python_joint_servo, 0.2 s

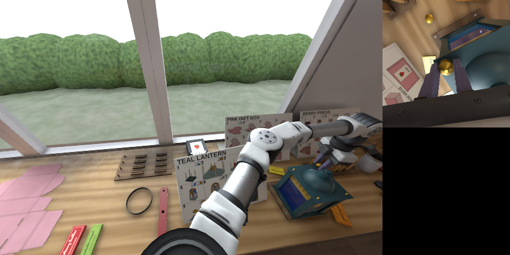R joints 40 95 89 51 87 94 13, 518 -616 195, 0 0 -100, -97 24 0, 24. Torso joints 675. Base. Head -7 39. Camera 255 -10 678, 77 -9 -63, -12 -99 0
arm.servo_j([0.695, 1.663, 1.548, 0.899, 1.512, 1.646, 0.220])
arm.gripper.move(0.024)
torso.move(0.675)
base.move(0.000, 0.000, 0.000)
head.move(-0.122, 0.679)

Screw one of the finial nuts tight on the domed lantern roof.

arm.servo_j([0.697, 1.660, 1.544, 0.892, 1.515, 1.645, 0.725])
arm.gripper.move(0.017)
head.move(-0.124, 0.679)
